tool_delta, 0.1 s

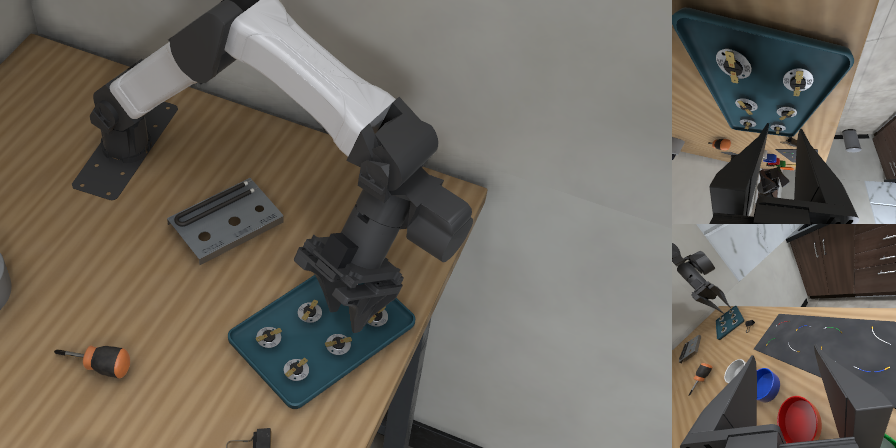R -265 978 347, 88 36 31, 23 24 -94, 75. L 49 1036 725, -39 83 -40, 66 -5 -75, 38. Camera 1088, 3 77 64, 100 -3 0

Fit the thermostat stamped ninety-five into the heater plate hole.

L496503508502500501500
